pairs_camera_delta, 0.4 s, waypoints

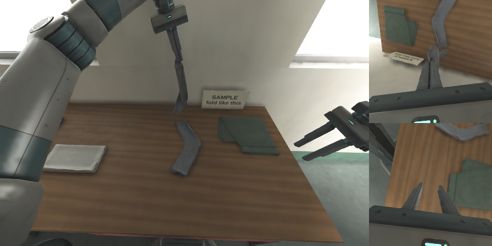R 428 99 492, -42 62 67, 4 -72 69, 46. L -24 -285 597, 24 62 74, -93 37 -1, 2. Base. Head 2 46. Camera 1445, 0 -69 -72

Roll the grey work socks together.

R: position x=-1 y=+0 z=-1 | L: position x=-1 y=+0 z=+1 rotation rx=+0.1 ry=+0.0 rz=+0.0 grip=-2 | base forward=+0 left=+0 turn_left=+0.0 | head pan=+0.2 tilt=+0.0
